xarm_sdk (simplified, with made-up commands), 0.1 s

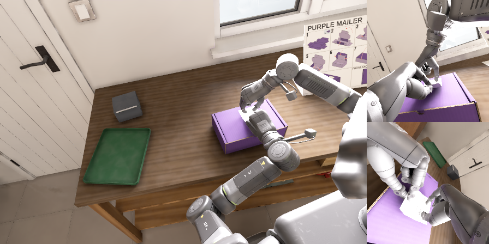R 560 -98 90, 15 -3 -99, 21 98 0, 11, tips 15 28 124, 15 64 125, 6 44 74, -10 40 66, -22 39 60. L 488 -96 108, 62 -30 -72, -78 -15 -61, 0, tips 15 -40 124, 17 -50 125, 6 -45 62, -10 -43 56, -22 -42 51. Base. Camera 37 274 770, 65 -12 -75, -33 -93 -14
right.set_servo_cartesian([559.7, -98.1, 90.1, 180.0, 8.6, 167.9])
right.set_gripper_position(99)
right.move_thumb(14.7, 27.7, 124.4)
right.move_index(15.3, 64.2, 125.1)
right.move_middle(6.1, 43.7, 74.2)
right.move_ring(-9.7, 40.4, 65.8)
right.move_little(-21.5, 39.1, 59.7)
left.set_servo_cartesian([488.0, -96.5, 108.4, -139.9, -19.1, -94.5])
left.set_gripper_position(0)
left.move_thumb(14.7, -40.2, 123.6)
left.move_index(16.9, -49.5, 124.9)
left.move_middle(6.0, -45.3, 62.4)
left.move_ring(-10.1, -43.3, 55.5)
left.move_little(-22.3, -42.0, 50.6)
base.move(0.0, 0.0, 0.0)

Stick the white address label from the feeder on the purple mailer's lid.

right.set_servo_cartesian([559.6, -99.6, 81.1, 180.5, 8.1, 168.0])
right.set_gripper_position(103)
right.move_thumb(14.7, 27.8, 124.9)
right.move_index(15.2, 65.4, 125.6)
right.move_middle(5.7, 43.6, 73.6)
right.move_little(-21.3, 38.9, 59.6)
left.set_servo_cartesian([488.0, -96.5, 108.6, -140.0, -19.1, -94.5])
left.move_thumb(19.0, -60.0, 115.5)
left.move_index(21.1, -30.3, 115.7)
left.move_middle(6.0, -44.8, 62.7)
left.move_ring(-10.3, -43.5, 55.4)
left.move_little(-21.9, -42.1, 50.7)
